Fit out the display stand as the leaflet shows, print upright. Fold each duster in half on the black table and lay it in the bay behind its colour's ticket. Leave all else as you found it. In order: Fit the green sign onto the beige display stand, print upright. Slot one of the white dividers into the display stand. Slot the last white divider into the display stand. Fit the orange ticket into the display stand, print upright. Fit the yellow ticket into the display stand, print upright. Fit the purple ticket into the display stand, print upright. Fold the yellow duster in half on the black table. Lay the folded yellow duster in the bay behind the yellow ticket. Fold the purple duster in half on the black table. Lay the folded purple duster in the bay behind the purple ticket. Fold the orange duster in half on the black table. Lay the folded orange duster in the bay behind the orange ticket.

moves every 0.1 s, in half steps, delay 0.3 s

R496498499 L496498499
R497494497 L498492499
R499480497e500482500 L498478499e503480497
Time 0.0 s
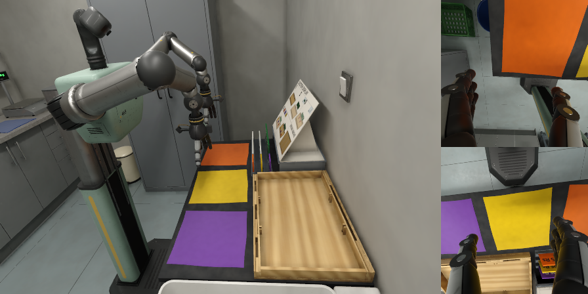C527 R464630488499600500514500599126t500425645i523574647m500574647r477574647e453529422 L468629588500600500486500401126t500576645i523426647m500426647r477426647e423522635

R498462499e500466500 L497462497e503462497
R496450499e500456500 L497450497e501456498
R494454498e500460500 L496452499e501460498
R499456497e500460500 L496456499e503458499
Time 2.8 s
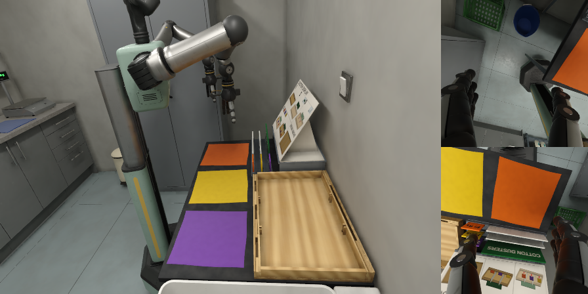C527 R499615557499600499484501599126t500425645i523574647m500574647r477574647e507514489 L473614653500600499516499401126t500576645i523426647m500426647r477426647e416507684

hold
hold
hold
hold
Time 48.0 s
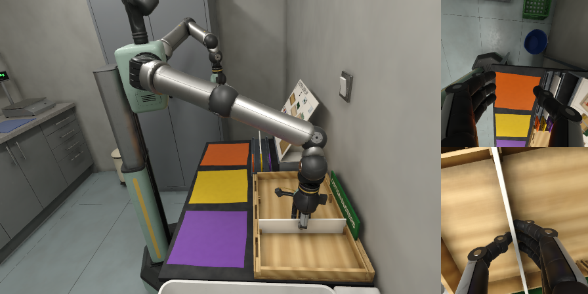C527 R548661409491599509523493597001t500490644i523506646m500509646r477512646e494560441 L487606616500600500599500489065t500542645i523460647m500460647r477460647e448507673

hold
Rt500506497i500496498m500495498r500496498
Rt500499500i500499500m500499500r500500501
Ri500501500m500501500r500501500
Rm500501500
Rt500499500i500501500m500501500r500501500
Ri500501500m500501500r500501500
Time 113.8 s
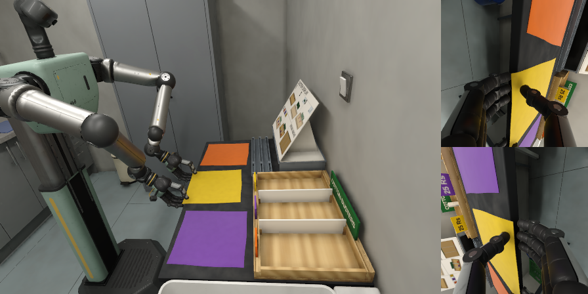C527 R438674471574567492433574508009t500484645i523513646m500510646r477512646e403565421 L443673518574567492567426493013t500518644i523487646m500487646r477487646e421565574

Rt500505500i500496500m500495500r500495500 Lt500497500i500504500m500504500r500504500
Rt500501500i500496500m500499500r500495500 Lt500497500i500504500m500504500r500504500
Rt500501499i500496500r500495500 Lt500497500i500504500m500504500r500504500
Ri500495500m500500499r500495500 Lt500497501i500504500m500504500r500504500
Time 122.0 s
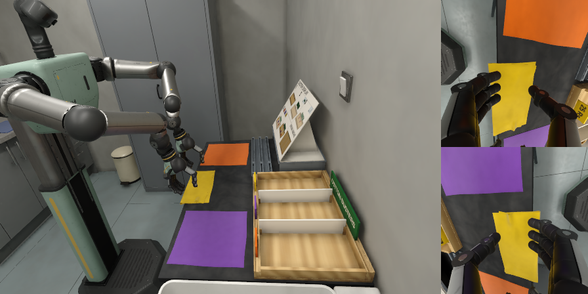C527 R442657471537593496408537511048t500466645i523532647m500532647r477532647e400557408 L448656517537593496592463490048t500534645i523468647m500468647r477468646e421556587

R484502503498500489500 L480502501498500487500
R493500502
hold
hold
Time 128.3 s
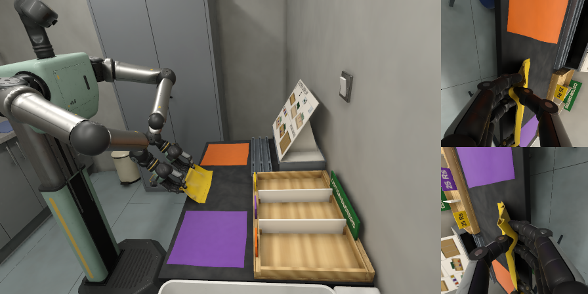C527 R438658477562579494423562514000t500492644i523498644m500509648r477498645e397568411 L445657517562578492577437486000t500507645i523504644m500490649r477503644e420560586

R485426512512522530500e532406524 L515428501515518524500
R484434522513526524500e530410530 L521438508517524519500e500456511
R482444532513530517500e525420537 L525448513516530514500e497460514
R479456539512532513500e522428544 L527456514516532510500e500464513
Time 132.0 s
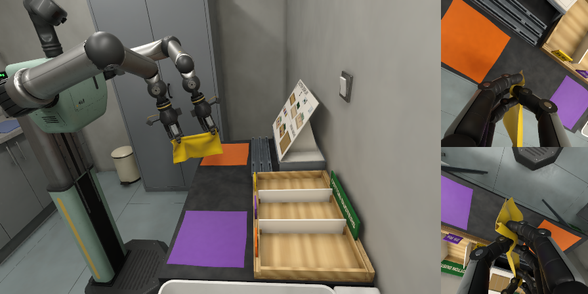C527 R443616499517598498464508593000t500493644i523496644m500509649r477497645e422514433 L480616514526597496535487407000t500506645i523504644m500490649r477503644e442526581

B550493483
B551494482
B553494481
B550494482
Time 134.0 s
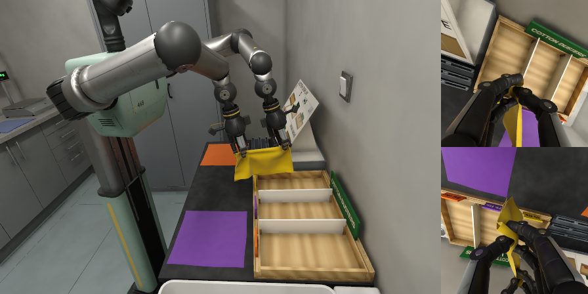C527 R506616457517598495480508598000t500493644i523496644m500509649r477497645e473514397 L546616465525597492519487403000t500506645i523504644m500490649r477503644e517526539

hold
hold
hold
hold
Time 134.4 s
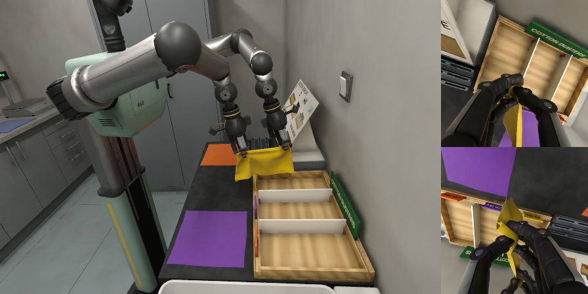C527 R507616456517598495480508598000t500493644i523496644m500509649r477497645e473514397 L546616465524597492519487403000t500506645i523504644m500490649r477503644e517526539

R513500498503506499500 L515500493503506497500
R532502501503512497500 L536502483506512496500
R555506501506520496500 L559506473507518492500
R571510503508526496500 L577510464510524489500
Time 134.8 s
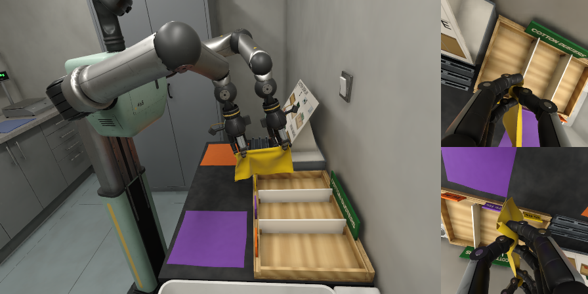C527 R507616456517598495481508598000t500493644i523496644m500509649r477497645e473514397 L546616465525597492518487402000t500506645i523504644m500490649r477503644e517526538

R582518504508530495500 L588516462513528488500
R582528502509528493500 L586526461513528488500
R566556501507522492500e515548523 L567554469509520488500
R540584495505514491500e515558518 L540582478506510489500
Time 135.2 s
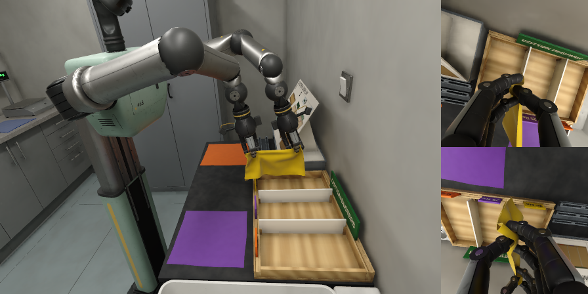C527 R521618457518598496497504600000t500493644i523496644m500509649r477498645e476519400 L561618458529596494502493400000t500506645i523504644m500490649r477503644e517527526

R520598503503506491500 L521596495505504491500
R509600512505502491500 L512598507505502491500
R503588533513502494500 L507586528514502492500
R501568549521502495500m500486494 L505564544521504495500
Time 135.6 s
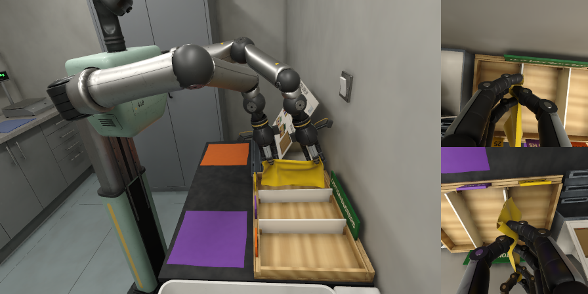C527 R534632457523597498512499599000t500493643i523496644m500509649r477498645e479531404 L574633452535594497489501401000t500506645i523504644m500490649r477503644e516538514

R499558551527502497500r500497498 L504554546525504496500
R498556546527502497500 L504554542525502496500e482558457
R497558544527502495500e495558490 L503556537525502494500e474570448
R496556541527502497500 L504554536527502497500e465576445
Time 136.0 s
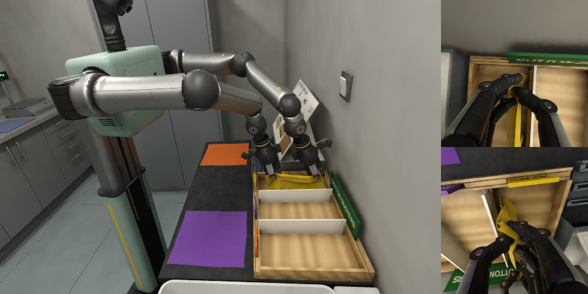C527 R536650465526596508513488598000t500493643i523496644m500509649r477498645e479545405 L577650460538592507487513402000t500506645i523504644m500490649r477503644e514547508

R497542533522502497500 L505540527520502497500
R494532523516502497500 L501530522514500497500
R493516514509500499500 L500514513
L496502505503500499500r500503499
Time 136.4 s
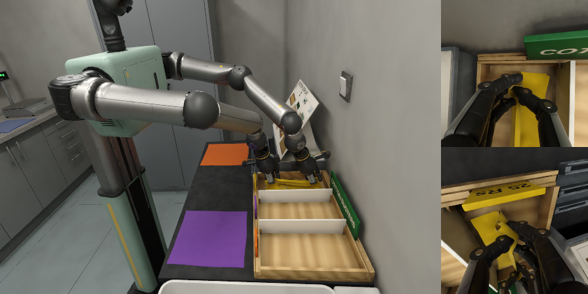C527 R537662474528593525515470594000t500493643i523496644m500509649r477499645e478556404 L578662468540589523485531406000t500506645i523504644m500490650r477503644e508560499

hold
hold
R495498502 L499496502
Rt500503498i500507502m500494496r500504500 Lt500495496i500493501m500509495r500495500
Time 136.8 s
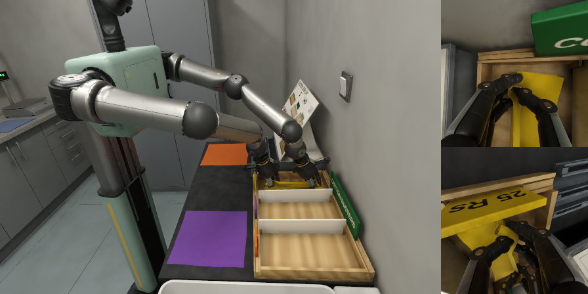C527 R536665476529591530515465593000t500493643i523496644m500509649r477499645e477559403 L578665470541587527485536408000t500506645i523504644m500489650r477502644e506563497

R492496504t500487501i500517502m500509498r500519502 L499494504t500513500i500483503m500493498r500479503
Rt500475501i500529502m500518498r500525501 Lt500524501i500471503m500483498r500474502
R497494501t500473502i500530502r500527501 L495494502t500528501i500470502m500484498r500472501
Rt500482501m500516500 Lt500520500m500483499
R497496501 L495494502
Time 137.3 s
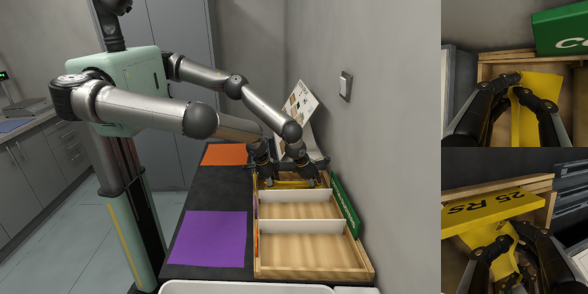C527 R536665477529591530515465593006t500489644i523506645m500513647r477509646e477559403 L579665470541587527486536408005t500510644i523494646m500488648r477491646e507563497

R497492501 L495492502m500494500r500496500
R498476499498500499500 L495478502497498501500t500502500m500498500
R499458497496500501500 L495458502496498501500
R499436497492498499500 L495434502491498501500
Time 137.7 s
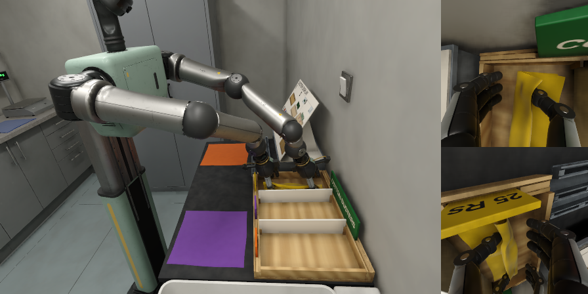C527 R536664477529591530515465593046t500468645i523531647m500531647r477531647e477558403 L579665470541587527486536408046t500533645i523469647m500469647r477469646e507562498

R498420495487496500500e511438506 L493420502487498502500e530446558
R495418485485492499500e509428505 L491416501484492498500
R489428477484486496500e504436495 L487428500482486498500
R482456462483478494500e496458482 L482456496480478497500
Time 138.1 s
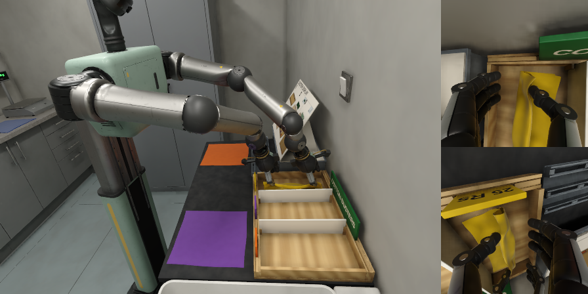C527 R536654476529592526514469594048t500467645i523531647m500532647r477532647e478549403 L578654470540588524487531406048t500534645i523468647m500468647r477468646e513551508

R476482449482472491500e494470475 L479482494481472495500
R476498442482470491500e490474469 L477498492481470495500
R477502441482468491500e490478469 L475502493481470495500
R477502445482468491500e489480471 L474500497481468495500
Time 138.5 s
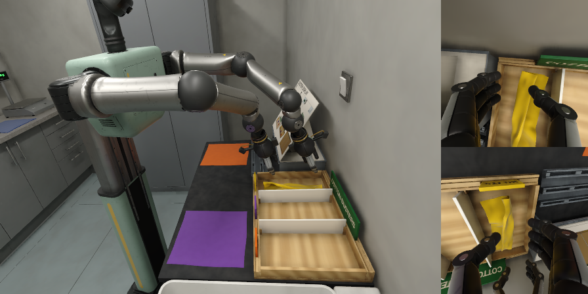C527 R534642470530594518500481598048t500467645i523531647m500532647r477532647e478538399 L576642470540590516500517402048t500534645i523468647m500468647r477468646e516545518

R479498448482468491500e489478472 L474498497479468494500
R480500444481468493500e488476474 L469502497479470494500
R482498444481468493500e489478477 L468498495481470495500
R486500446482470491500e489478479 L468498495480470497500
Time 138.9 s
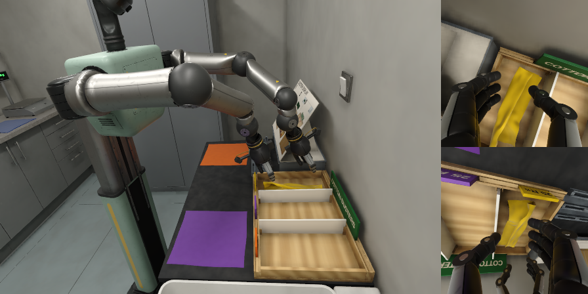C527 R529642457532594513476495597048t500467645i523531647m500532647r477532647e475532392 L571642468540591512523502403048t500534645i523468647m500468647r477468646e517548523

R486500444481470493500e489482479 L467500492480470497500
R489500447482468496500e484498467 L463502495480470497500
R489500447481468495500e484510462 L462500493479468499500
R491500448481470493500e482512462 L460500492479468499500
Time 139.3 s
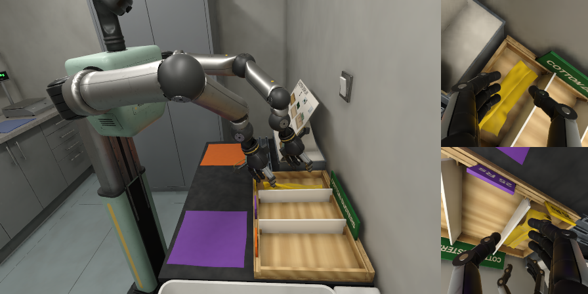C527 R526642445535593508454510588048t500467645i523531647m500532647r477532647e473527386 L564642467541591507545487412048t500534645i523468647m500468647r477468646e517550528

R492500450481470493500e483510466 L461498490480470497500e500504506
R493502449481470495500e481516463 L457500491479470499500e501494503
R497500450480470497500e484510469 L457498489479470499500e501496498
R496500452480468497500e484506473 L455500488479468499500e501492496
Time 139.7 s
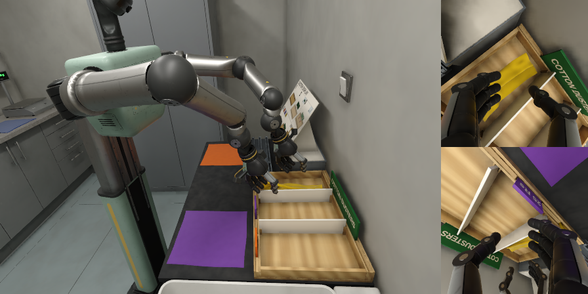C527 R525643433538593504435523572048t500467645i523531647m500532647r477532647e468528378 L557643466541591503564473428048t500534645i523468647m500468647r477468646e517552532

R499498455481470495500e484510473 L455500488481470499500e501494492
R501498458480472497500e485510477 L456500486480472501500e500494494
R500500464482474498500e488510481 L460500488483474500500e502488488
R499500474486480497500e489512483 L471498492487480500500
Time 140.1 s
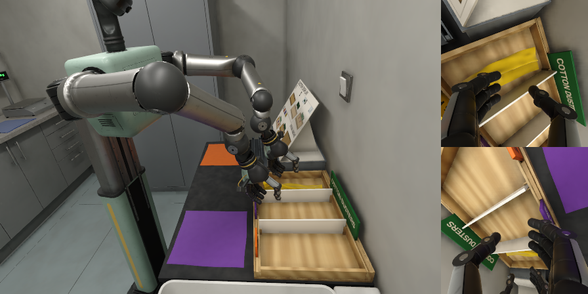C527 R524643423540592499421534551048t500467645i523531647m500532647r477532647e464530371 L548643463542591499578463449048t500534645i523468647m500468647r477468646e517550532

R500498483492488499500e493512489 L479498494491488501500
R500498494e496508494 L488500498
R498498499498498499500 L496500501500498500500
L499498502
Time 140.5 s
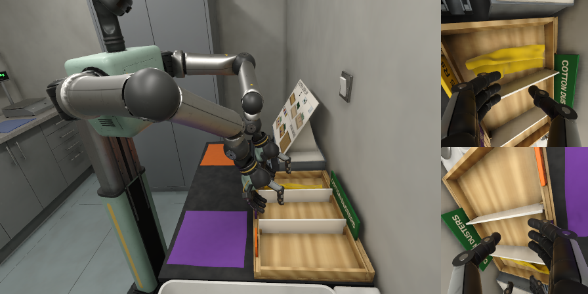C527 R525643415542591496414541532048t500467645i523531647m500532647r477532647e462532367 L540643460542590496585459468048t500534645i523468647m500468647r477468646e517549530

hold
hold
hold
R499498504
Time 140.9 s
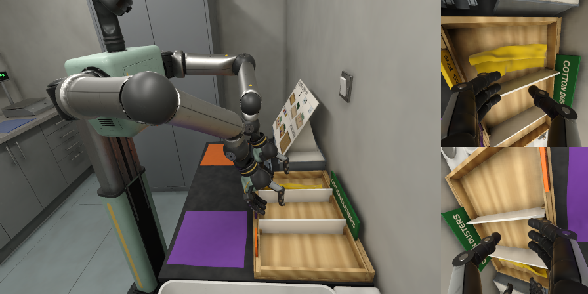C527 R525643415542591495414541530048t500467645i523531647m500532647r477532647e461532367 L540643460542591496586459469048t500534645i523468647m500468647r477468646e517549530

R501498504
hold
R497498501
hold
hold
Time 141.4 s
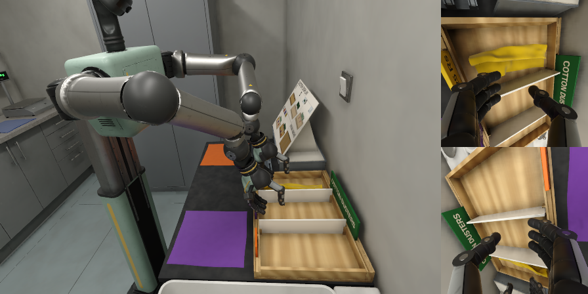C527 R525643415542591495414541530048t500467645i523531647m500532647r477532647e462532367 L540643460542591496586459469048t500534645i523468647m500468647r477468646e517549530

R497498508504506499500 L505498504502506501500
R496498518508514501500 L514498507506512500500
R494498528512520502500 L526498510511518500500
R493498536514524503500 L533498510515526499500
R493500542516530502500 L538498512517530500500
R496498545518532502500 L538498512519530501500
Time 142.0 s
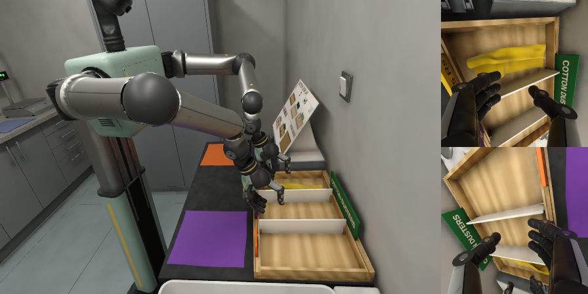C527 R525643418541591496416539538048t500467645i523531647m500532647r477532647e462534368 L542643461542591496584460463048t500534645i523468647m500468647r477468646e517548531

R496498545518532504500 L538498512519532501500
R497498548518532504500 L537496509519532501500
R499498551518532504500 L535496509519532501500
R500498551518532504500e519516528 L533498508519532501500
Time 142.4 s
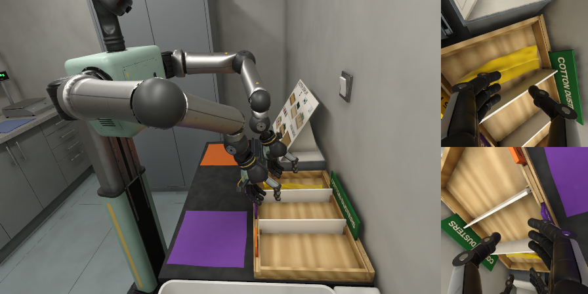C527 R524643427539592499426532560048t500467645i523531647m500532647r477532647e465537372 L551643463541591499573467440048t500534645i523468647m500468647r477468646e518546530

R502498552518532504500e519516530 L532498505517532500500
R504498553518532504500e518516532 L530496505516532502500
R504498553516532504500 L528496504518532502500
R508498554516534504500 L526498503518532502500
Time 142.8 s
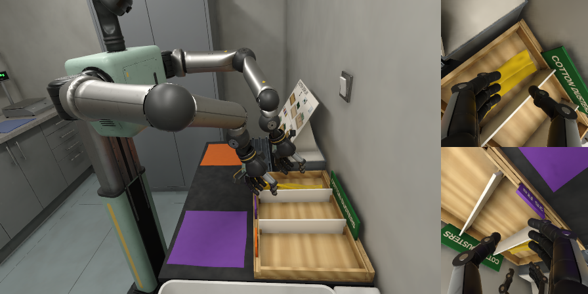C527 R524643438536593502443520580048t500467645i523531647m500532647r477532647e469541378 L559643465541591502556477420048t500534645i523468647m500468647r477468646e518543528

R508500554517534506500 L525498503518532502500
R511498553517532506500 L524496504518532502500
R512498553515532505500 L523496502518532502500
R514498556515532505500 L519498501518532502500
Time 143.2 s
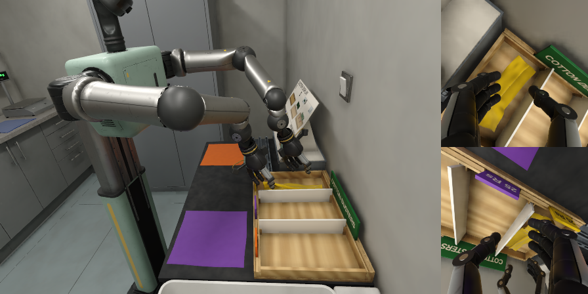C527 R526643449533594505465508593048t500467645i523531647m500532647r477532647e473545385 L566643466540592504535489407048t500534645i523468647m500468647r477468646e517541524

R516498555517532506500 L516498502518532502500
R519498554516534508500 L516498504518532502500
R519498554514534507500 L516498504518532502500
R518504549512530507500 L512504502516530504500
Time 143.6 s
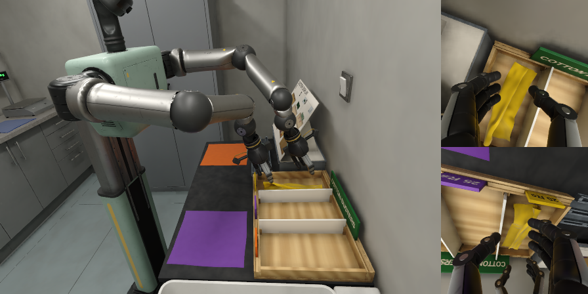C527 R529643461531595508488495599048t500467645i523531647m500532647r477532647e476550394 L571643466539592507511503401048t500534645i523468647m500468647r477468646e517539519

R517526536511522504500 L506526502514524503500
R513548524508516503500e500532534 L500548500510516502500e495554485
R506562506504508501500e497532525 L496562499e495572492
R504564501 L495566502
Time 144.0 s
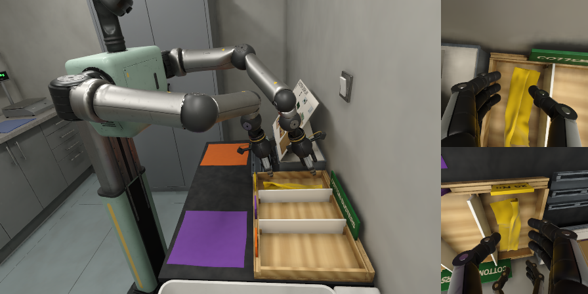C527 R534644472527596511512485598048t500467645i523531647m500532647r477532647e478555404 L574644467539592510488515402048t500534645i523468647m500468647r477468646e516540515

R499556497 L494556498
R497544497 L494542498
R497534497 L494534498500502500500
R497528497 L496526499
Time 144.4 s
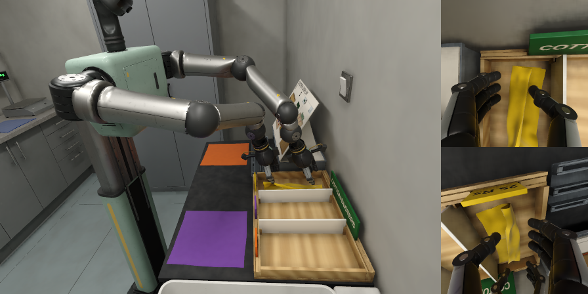C527 R536658474527596512518483597048t500467645i523531647m500532647r477532647e477562408 L574658467539592511483519403048t500534645i523468647m500468647r477468646e515552513

R499516497 L496516499
hold
hold
hold
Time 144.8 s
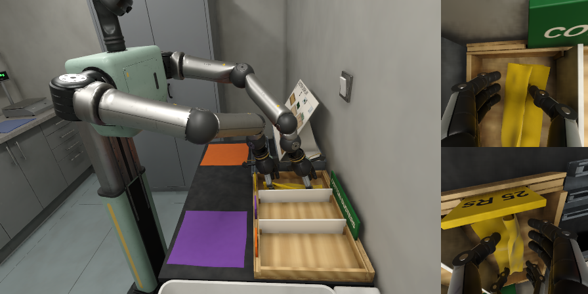C527 R536665474527596512517483597048t500467645i523531647m500532647r477532647e476566410 L574666467539592511482519403048t500534645i523468647m500468647r477468646e513557511

hold
hold
hold
R497498497
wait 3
